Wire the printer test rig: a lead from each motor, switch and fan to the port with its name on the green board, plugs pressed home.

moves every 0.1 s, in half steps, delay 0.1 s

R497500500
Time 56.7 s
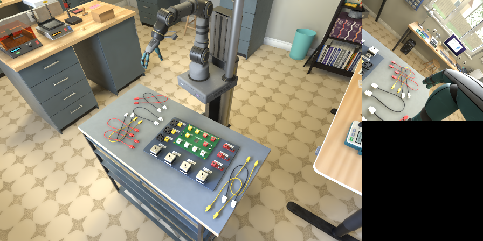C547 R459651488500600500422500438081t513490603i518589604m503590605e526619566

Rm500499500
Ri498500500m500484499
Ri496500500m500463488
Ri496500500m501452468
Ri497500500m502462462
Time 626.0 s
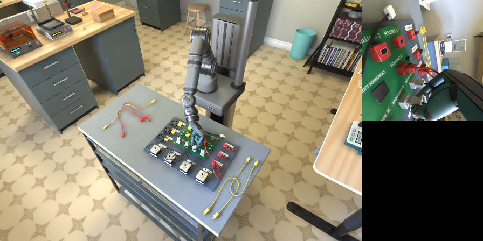C547 R507715405467583454575494434006t511525604i514550605m506538552e518627500

R497508500497504497500
R498510501497506497500
R498510501496508495500
R498512501496508495500e509502492
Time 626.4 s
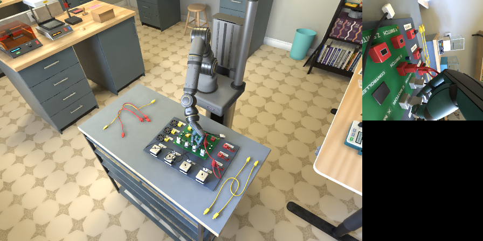C547 R507715405467582454573491432005t510526604i514550605m506538552e518627500

R497510500496508495500e517502489
R497510500e517502489
hold
hold
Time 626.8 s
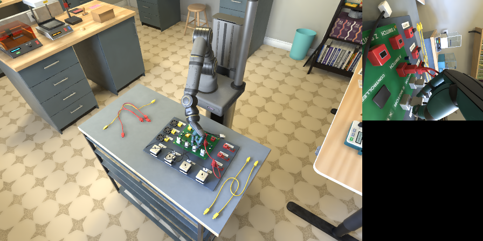C547 R507716405467582453570488430005t509526604i514550605m506538552e520627499

R497508500502500499500
hold
hold
Rt506523491i504477489
R497508500500504500500t506524491i504476489
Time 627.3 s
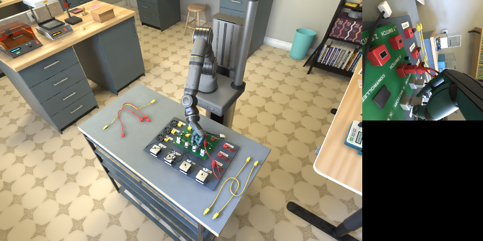C547 R507716405467582453570488430005t509526604i514550605m506538552e520627499

R497508500499506498500
R497506500497508500500
R496506501497510500500i505475489
R497506500498522501500
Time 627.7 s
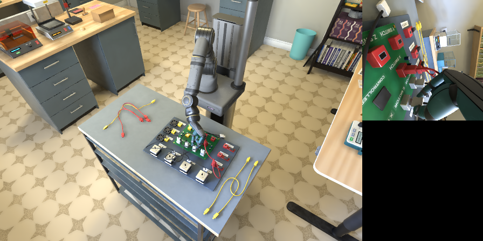C547 R507716405466582453568487428005t507526604i513550605m506538552e523627498

R497506500500528500500
R497506500500512500500
R493506501500486500500
R491508502500466500500t509525491i505474488
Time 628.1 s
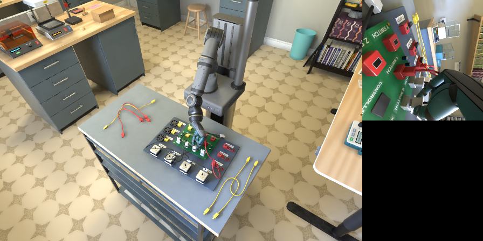C547 R507716405461581456560486421005t506526604i513550606m506538552e534627496

R491508502501464502500
R493506501501488502500
R497506500502512499500
R497506500502520499500
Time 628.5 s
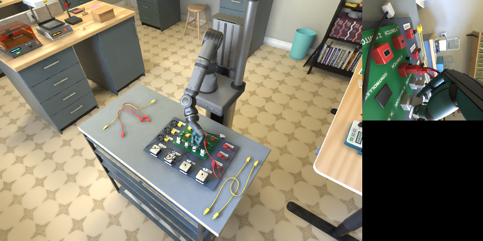C547 R507716405469581450573486433004t507527604i513551606m506538552e531628494

hold
hold
hold
Rt508526489i505471485
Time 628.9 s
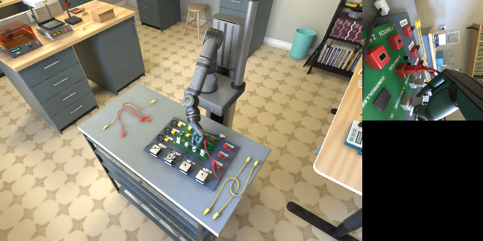C547 R507716405465581453567486427004t507527604i513550606m506538552e532628495

Rt509528488i506470484
Ri506469484
hold
R496508501500502500500
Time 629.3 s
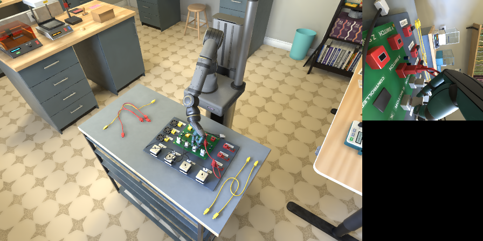C547 R507716405465581453567486427004t507527604i513550606m506538552e532628495

R496510501497506497500e517506489
R494510502495512494500e530510486
R494512502494514492500e539514484
R493512503494514492500e539516484
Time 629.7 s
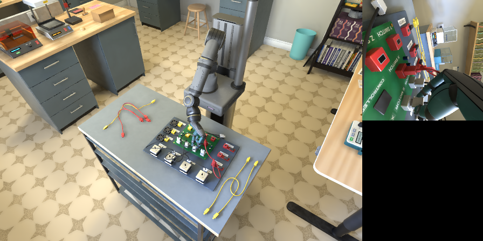C547 R507716405465581452563483425004t506528604i513550606m506538552e534628495

R493514503496510495500e531514485
Re523512484
R493514501500504500500
R493516501e516512485
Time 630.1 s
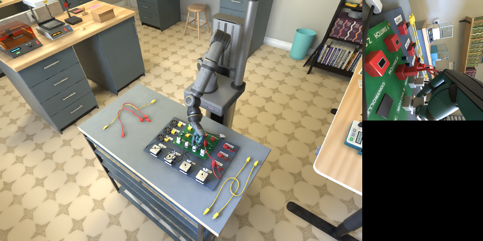C547 R507717405465580451559478422003t504528603i513550606m506538552e540630493

R493516501e517514486
R493516501e517514486
hold
hold
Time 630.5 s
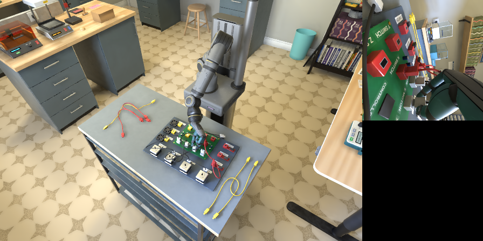C547 R507717405465580451558478422002t503529603i513550606m506538552e542631492

hold
Rt512524491i505471486
R493510501t512520493i505475489
Rt512517495i504478491
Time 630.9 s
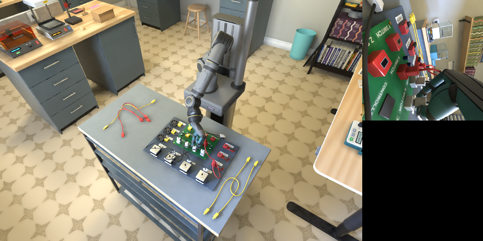C547 R507718405465580451558478422002t502530602i514551606m506538552e543631491

R493508501t511515496i503480492
Rt511513497i503481493
Rt511512498i503482494
Ri503483494
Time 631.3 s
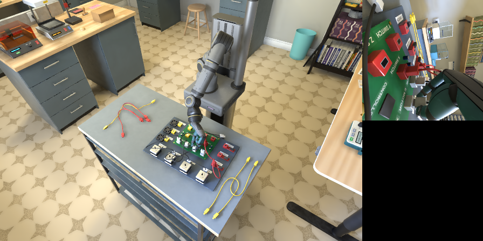C547 R507717405465580451558478422003t503528603i513551606m506538552e543631492

Rt510512498i503484495
R493506501
Rt509511498
hold
hold
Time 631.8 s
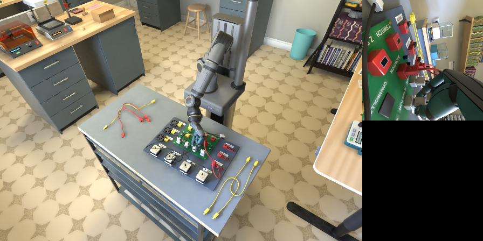C547 R507717405465580451558478422004t504528604i514552607m506538552e543631492

R496508501497500500500t510517495i503478492m500500501
R495508504493500501500t510522492i504473488
R495508507488500502500t510523492
R495508507486502501500i505473488
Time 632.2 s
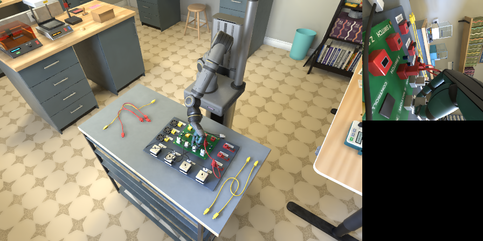C547 R507717405465579450559477422004t504528604i513551607m506538553e543631491

R494508505487508500500m500500499
R495506504493522501500
hold
R494506502500500500500
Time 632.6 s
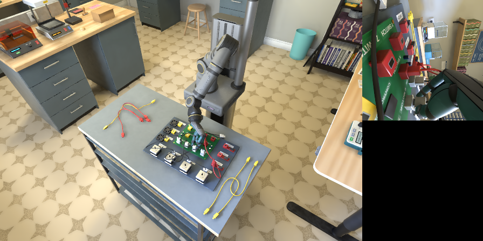C547 R507718406462575445556471422003t504529604i514551607m506538553e550635489

R491508502500476500500
R490506503502462499500
R493506503503474500500
R494508502503500500500
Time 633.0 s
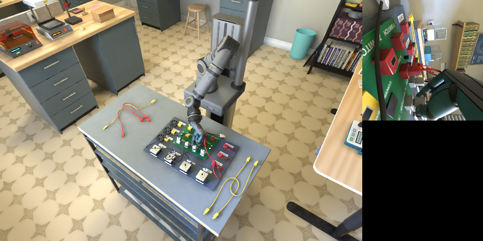C547 R507718406466574442561470427003t504529604i514551607m506538552e549636487

R496508501503518500500
R496508501502518499500
hold
hold
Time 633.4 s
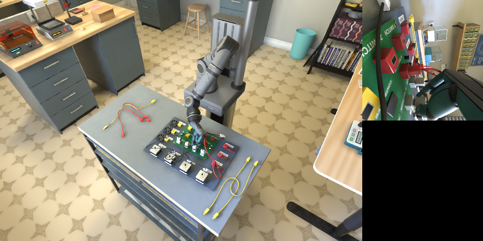C547 R507718406465574443559471425003t504529604i514551607m506538552e549636488

hold
R494506499511492504500e508508494
R493506498520484509500e511512491
R495504497527478514500
